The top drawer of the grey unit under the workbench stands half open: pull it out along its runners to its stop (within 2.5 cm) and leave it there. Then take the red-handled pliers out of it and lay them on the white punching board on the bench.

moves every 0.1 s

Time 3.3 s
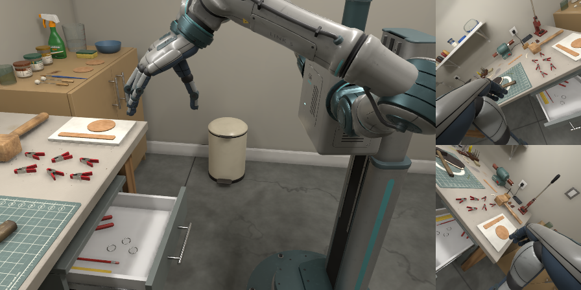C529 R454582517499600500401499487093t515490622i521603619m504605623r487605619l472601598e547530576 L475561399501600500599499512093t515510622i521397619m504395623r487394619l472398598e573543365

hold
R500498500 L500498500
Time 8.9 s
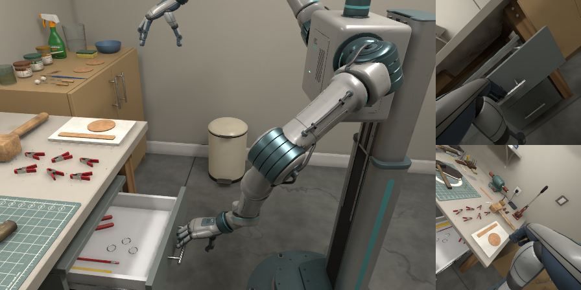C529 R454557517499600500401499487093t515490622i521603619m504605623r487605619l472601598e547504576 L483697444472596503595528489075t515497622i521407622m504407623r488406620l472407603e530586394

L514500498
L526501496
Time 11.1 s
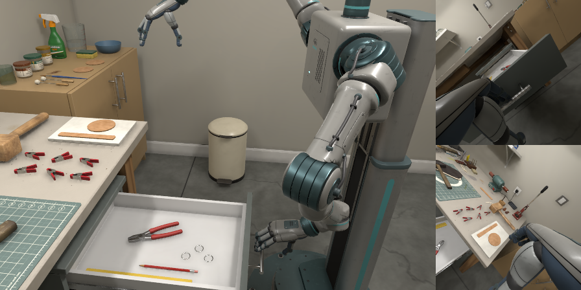C529 R454557517499600500401499487093t515490622i521603619m504605623r487605619l472601598e547505576 L543690437473596503596527489071t515497622i521415623m504407623r487407619l472407603e545592382

L498462500i500501500e503476480
L496456500i500494499e506471476
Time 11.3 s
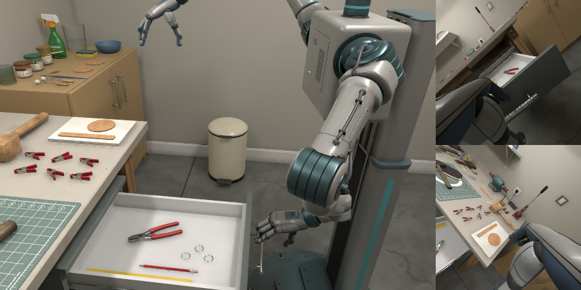C529 R454557517499600500401499487093t515490622i521603619m504605623r487605619l472601598e547504576 L542683437473596503596527489070t515497622i521416623m504407623r487407619l472407603e546587377

L494453501i500492499e506468476
L484460503499504500500e504467481
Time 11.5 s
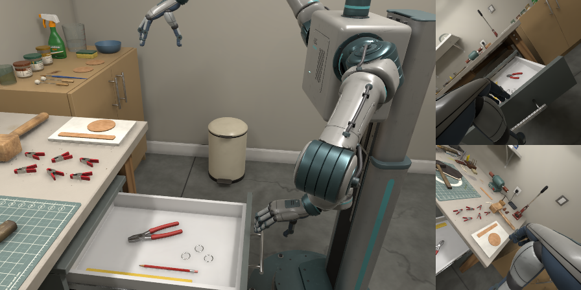C529 R454558517499600500401499487093t515490622i521603619m504605623r487605619l472601598e547505576 L541671438474596503596527488074t515497622i521409623m504407623r487407619l472407603e547580372

L474470505498508499500
L467483507497512498500
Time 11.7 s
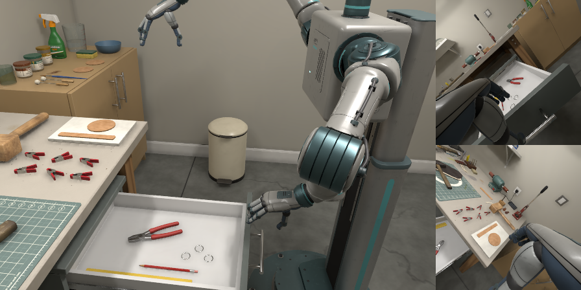C529 R454557517499600500401499487093t515490622i521603619m504605623r487605619l472601598e547505576 L534666439475597503595525481074t515497622i521408622m504407623r487407619l472407603e547572369

L462495509496515498500
L458502511496517497500
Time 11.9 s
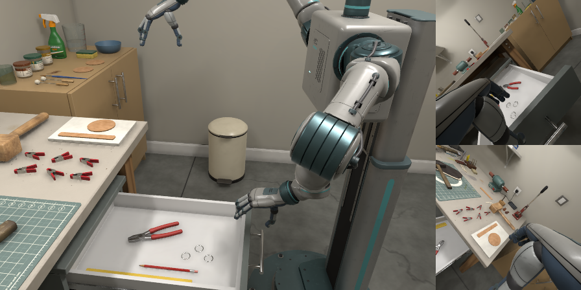C529 R454557517499600500401499487093t515490622i521603619m504605623r487605619l472601598e547504576 L525665441477597503592523468074t515497622i521408622m504407623r487407619l472407603e544566369

L456504511496517497500
L455505510496517497500e479478514
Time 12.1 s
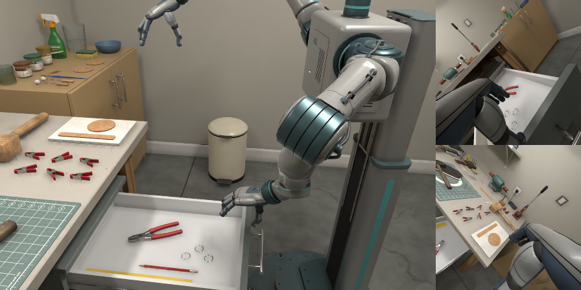C529 R454557517499600500401499487093t515490622i521603619m504605623r487605619l472601598e547504576 L516667443480598503588519456074t515497622i521408622m504407623r487407619l472407603e539561372

L455505511496517497500e481482515
L455505511496517497500
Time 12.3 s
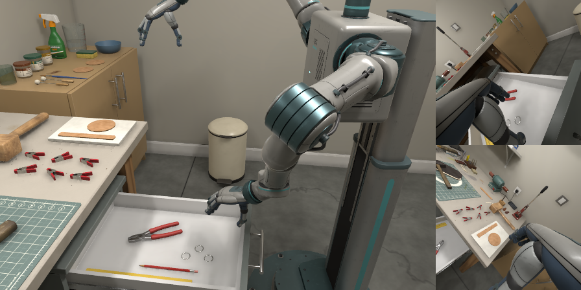C529 R454557517499600500401499487093t515490622i521603619m504605623r487605619l472601598e547505576 L506668445483598503581516444074t515497622i521408622m504407623r487407619l472407603e534557376

L455505511496517497500
L456505512496517497500
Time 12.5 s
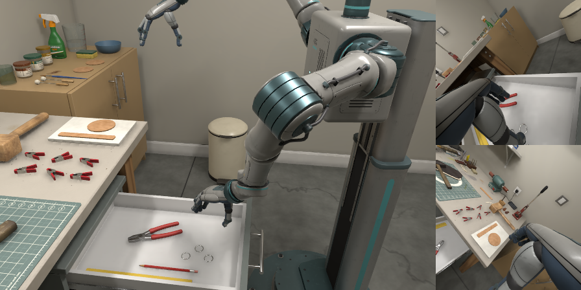C529 R454557517499600500401499487093t515490622i521603619m504605623r487605619l472601598e547505576 L496669447485599502574512433074t515497622i521408622m504407623r487407619l472407603e529554380

L456505512496517497500
L457506511496517497500
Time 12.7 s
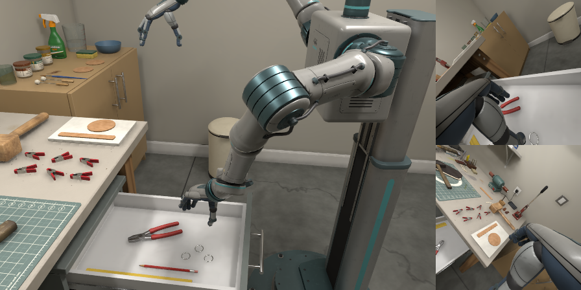C529 R454557517499600500401499487093t515490622i521603619m504605623r487605619l472601598e547505576 L486671449488599500565508424074t515497622i521408622m504407623r487407619l472407603e525553385

L456506511496517497500
L459508510496517497500
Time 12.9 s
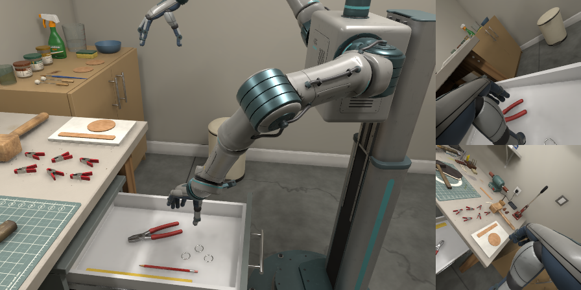C529 R454557517499600500401499487093t515490622i521603619m504605623r487605619l472601598e547505576 L476672452490600499554504416074t515497622i521408622m504407623r487407619l472407603e523555389

L462511509496516498500
L464517507496513498500
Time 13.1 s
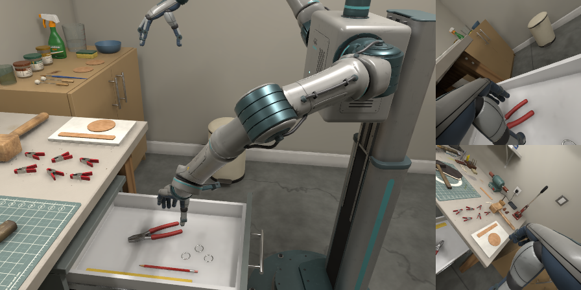C529 R454557517499600500401499487093t515490622i521603619m504605623r487605619l472601598e547505576 L468675454492600497544501410074t515497622i521408622m504407623r487407619l472407603e522562391

L467522506497509499500
L473526504
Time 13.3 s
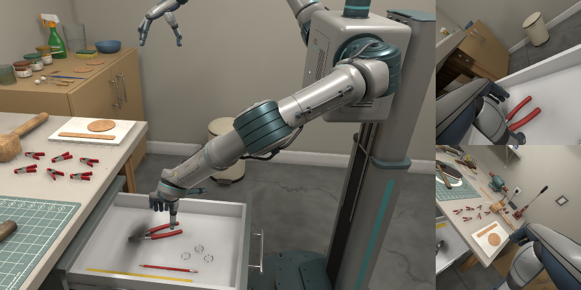C529 R454557517499600500401499487093t515490622i521603619m504605623r487605619l472601598e547505576 L461680455493600496539499408074t515497622i521408622m504407623r487407619l472407603e522572396

L480526502500501500500
L486523501
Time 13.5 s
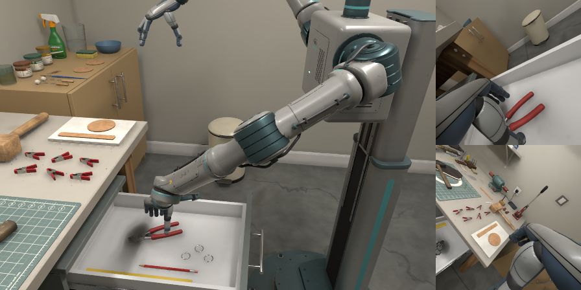C529 R454557517499600500401499487093t515490622i521603619m504605623r487605619l472601598e547505576 L457686455494600496538499408074t515497622i521408622m504407623r487407619l472407603e523580401

L491518501
L495510500
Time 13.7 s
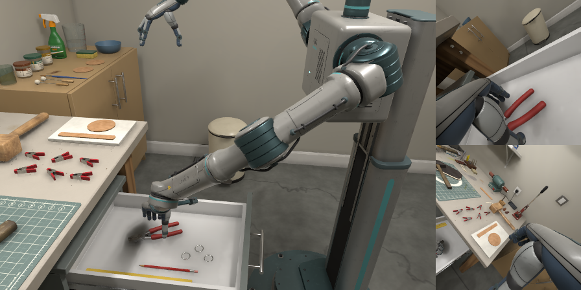C529 R454557517499600500401499487093t515490622i521603619m504605623r487605619l472601598e547505576 L456689456493600496538499408074t515497622i521408622m504407623r487407619l472407603e523585405

hold
hold
hold
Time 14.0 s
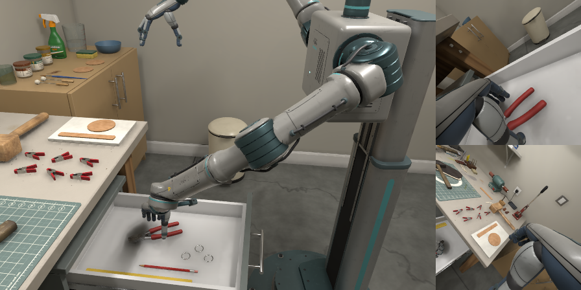C529 R454557517499600500401499487093t515490622i521603619m504605623r487605619l472601598e547505576 L455689455493600496539499408074t515497622i521408622m504407623r487407619l472407603e524586406

L500500500
L500502501
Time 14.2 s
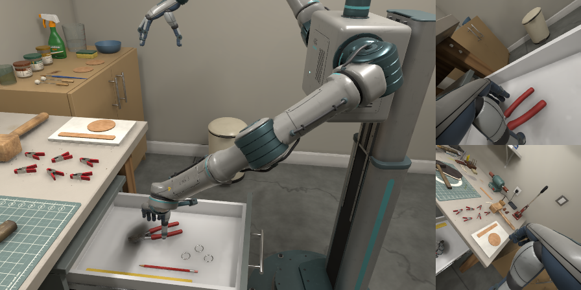C529 R454557517499600500401499487093t515490622i521603619m504605623r487605619l472601598e547505576 L455690455493600496539499408074t515497622i521408622m504407623r487407619l472407603e524586406

L500504501
L500505502
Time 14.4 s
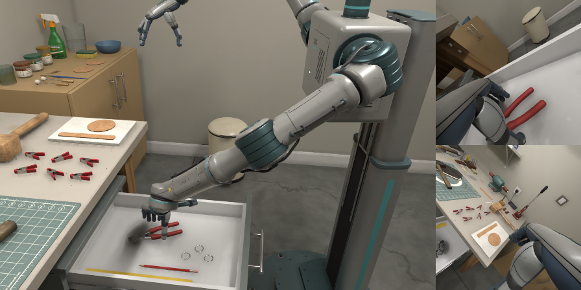C529 R454557517499600500401499487093t515490622i521603619m504605623r487605619l472601598e547505576 L455691456493600496539499408074t515497622i521408622m504407623r487407619l472407603e524586406

L499505501
L499505500
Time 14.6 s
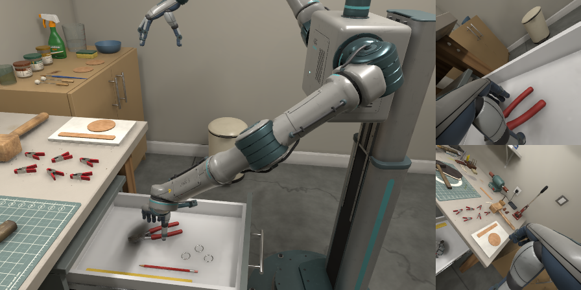C529 R454557517499600500401499487093t515490622i521603619m504605623r487605619l472601598e547505576 L455692456493600496539499408074t515497622i521408622m504407623r487407619l472407603e524587408

L500505500
L501505501
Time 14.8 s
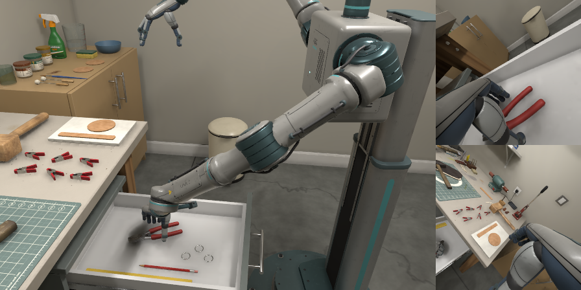C529 R454557517499600500401499487093t515490622i521603619m504605623r487605619l472601598e547505576 L455693456493600496539499408074t515497622i521408622m504407623r487407619l472407603e524589409

L500505501
L499505500
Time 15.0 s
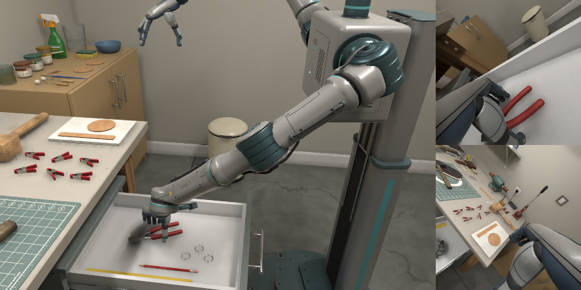C529 R454557517499600500401499487093t515490622i521603619m504605623r487605619l472601598e547505576 L455694456493600496539499408074t515497622i521408622m504407623r487407619l472407603e525590410

L500506500
L501506500
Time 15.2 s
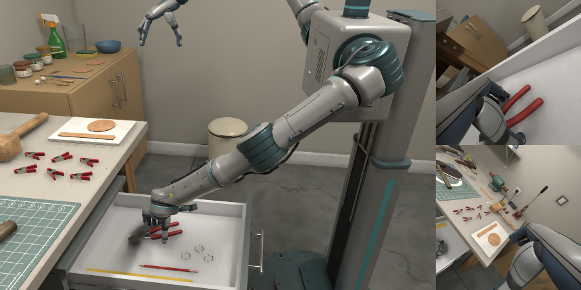C529 R454557517499600500401499487093t515490622i521603619m504605623r487605619l472601598e547505576 L455695456493600496539499408074t515497622i521408622m504407623r487407619l472407603e525591411

L500505500
L500504499
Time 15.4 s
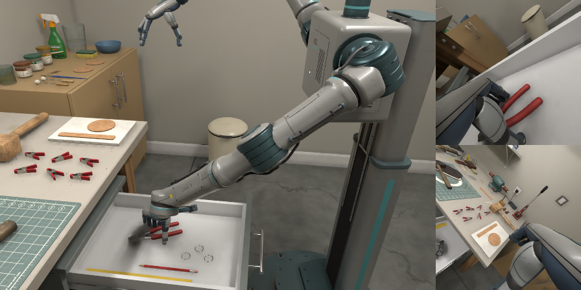C529 R454557517499600500401499487093t515490622i521603619m504605623r487605619l472601598e547505576 L455696456493600496539499408075t515498622i521408622m504407623r487407619l472407603e525592412

L500500500
hold
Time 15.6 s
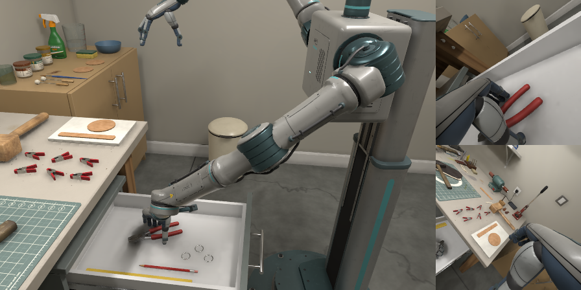C529 R454557517499600500401499487093t515490622i521603619m504605623r487605619l472601598e547505576 L455696456493600496539499408074t515497622i521408622m504407623r487407619l472407603e525592412

hold
hold
hold
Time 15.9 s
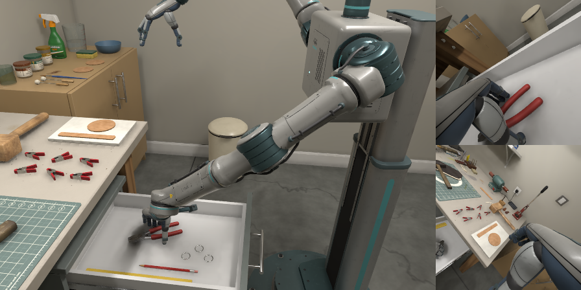C529 R454557517499600500401499487093t515490622i521603619m504605623r487605619l472601598e547505576 L455696456493600496539499408074t515497622i521408622m504407623r487407619l472407603e525592412

hold
Lt500497500i500502501m500502500r500502500l500502501
Lt500487500i500512501m500512500r500512500l501510503
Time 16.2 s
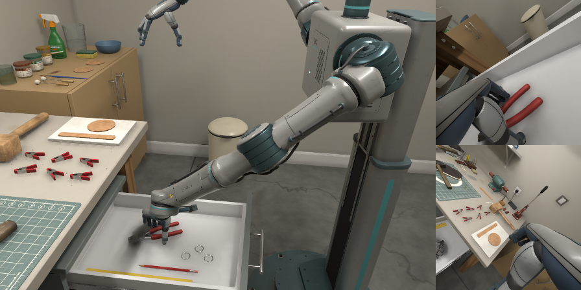C529 R454557517499600500401499487093t515490622i521603619m504605623r487605619l472601598e547505576 L455696456493600496539499408072t515496622i521409622m504409623r487408619l472408603e525592412

Ll501510503
Li500512500m500512500r500511500l500509503
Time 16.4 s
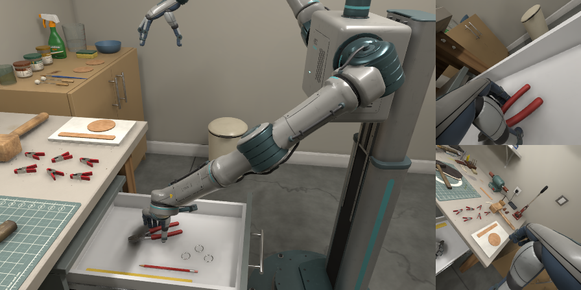C529 R454557517499600500401499487093t515490622i521603619m504605623r487605619l472601598e547505576 L455696456493600496539499408057t515489622i521417623m504417623r487416620l473415605e525592412

Lt500494500i500497500m500512500r500512500l500507502
Lt500495500m500512500r500512500l500508502
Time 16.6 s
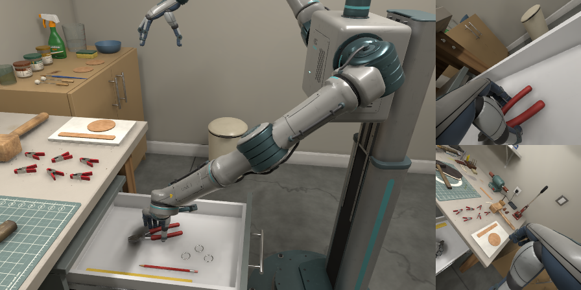C529 R454557517499600500401499487093t515490622i521603619m504605623r487605619l472601598e547505576 L455696456493600496539499408050t515486622i521419623m504422623r487422620l472419607e525591412

Lt500494500m500500499r500507500l500511501
Lt500498499i500503500m500501499r500498500l500501500
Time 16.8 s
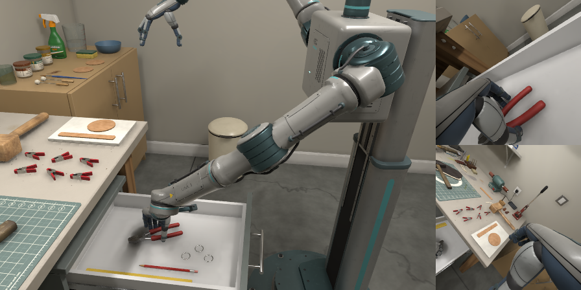C529 R454557517499600500401499487093t515490622i521603619m504605623r487605619l472601598e547505576 L455696456493600496539499408052t515486623i521414623m504423623r487426620l473427608e525591412

Lt501488498i500510500m500503499l500498500
Lt501480495i500513499m500508498
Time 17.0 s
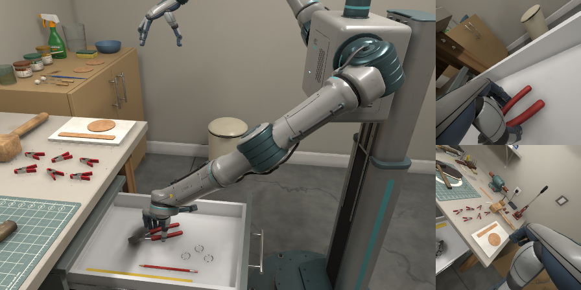C529 R454557517499600500401499487093t515490622i521603619m504605623r487605619l472601598e547505576 L455696456493600496539499408048t515485622i521420623m504423623r487424620l473424607e525592412

L500501500t501481496r500503499
Lt501479495i500511499m501513497r500504499l500504500
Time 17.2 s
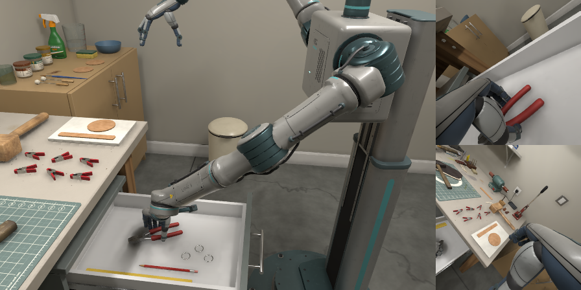C529 R454557517499600500401499487093t515490622i521603619m504605623r487605619l472601598e547505576 L455696456493600496539499408046t516483622i521421623m504423623r487424620l472423607e525592412

Lt501479495i499512499m501514497l500505500
hold
Lt500478495
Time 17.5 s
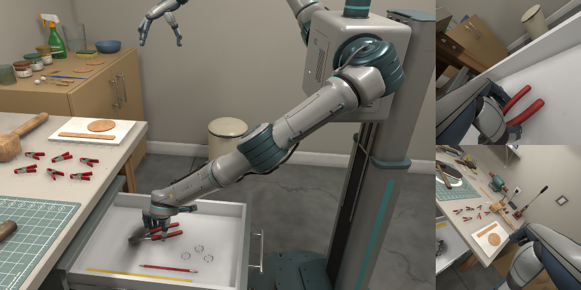C529 R454557517499600500401499487093t515490622i521603619m504605623r487605619l472601598e547505576 L455696456493600496539499408046t515484622i521422623m504424623r487425619l473428607e525592412

hold
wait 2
Le497496502
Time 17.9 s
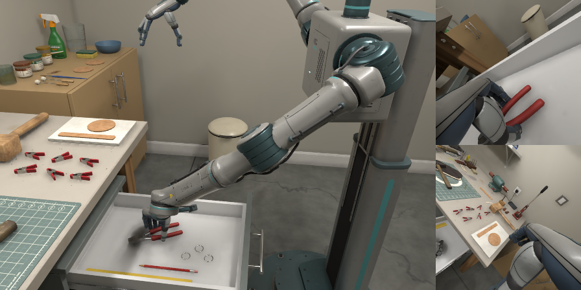C529 R454557517499600500401499487093t515490622i521603619m504605623r487605619l472601598e547505576 L455696456493600496539499408046t515484622i520422623m504424623r487425619l473428607e525592412

Le494493504
L500501500e494493505
